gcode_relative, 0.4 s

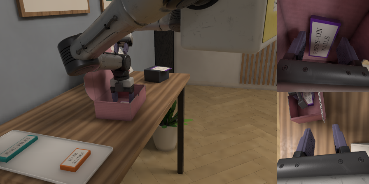R 650 -231 1002, -28 66 -69, 92 39 -1, 40. L 488 -57 821, 0 -1 -100, -93 -38 0, 67. Base. Camera -195 646 1207, 61 -72 -34, -78 -63 -5

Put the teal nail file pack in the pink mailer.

T2 G91 G1 X-15.5 Y38.3 Z60.3 A0.2 B-0.1 C0.0 S63.7
